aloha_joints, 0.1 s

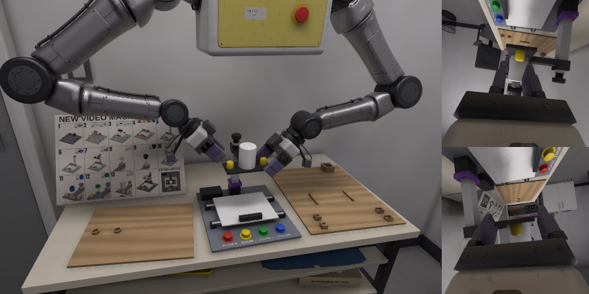R joints -13 45 -87 126 -13 -35 2, -24 -39 193, 3 71 -71, -100 2 -1, 76. L joints -10 60 -88 139 2 -35 -16, -24 112 249, -11 -69 -72, 99 -17 0, 31. Torso joints 580. Base. Camera -713 288 584, 88 -24 -41, -25 -97 1
[-0.180, 1.050, -1.530, 2.421, 0.040, -0.611, -0.271, 0.33, -0.233, 0.787, -1.514, 2.199, -0.229, -0.619, 0.029, 0.80, 0.580, 0.000, 0.000, 0.000]

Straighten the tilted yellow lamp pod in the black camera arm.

[-0.400, 1.060, -1.403, 2.423, -0.197, -0.610, -0.077, 0.33, -0.234, 0.787, -1.514, 2.199, -0.230, -0.620, 0.029, 0.80, 0.580, 0.000, 0.000, 0.000]
